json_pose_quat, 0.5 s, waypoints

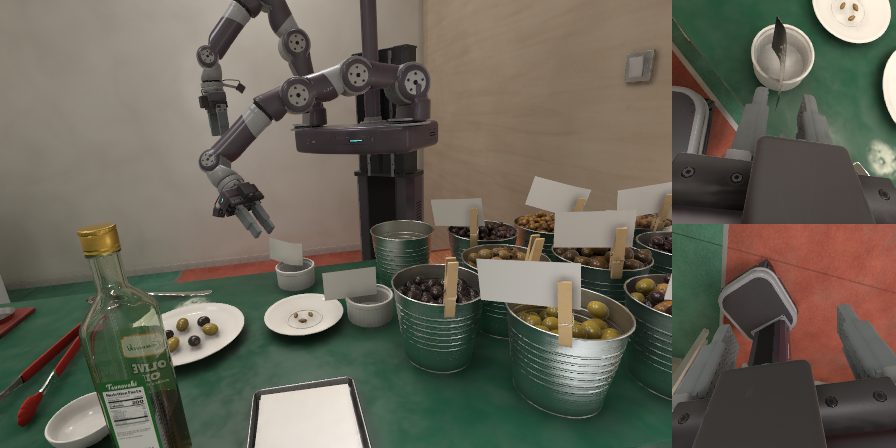R 306 -359 342, -1 1 -100, -34 -94 0, 94. L 499 20 120, 4 73 -68, 100 -3 2, 30. Camera 1052 690 376, -75 -60 -29, -61 79 -7
{"right": {"position": [0.306, -0.359, 0.342], "rotation": [0.002, -0.985, 0.173, 0.004], "gripper": 0.094}, "left": {"position": [0.499, 0.020, 0.120], "rotation": [0.270, -0.657, -0.640, -0.291], "gripper": 0.030}}

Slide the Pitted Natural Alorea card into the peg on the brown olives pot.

{"right": {"position": [0.306, -0.359, 0.343]}, "left": {"position": [0.498, 0.064, 0.072], "rotation": [0.272, -0.656, -0.644, -0.287]}}
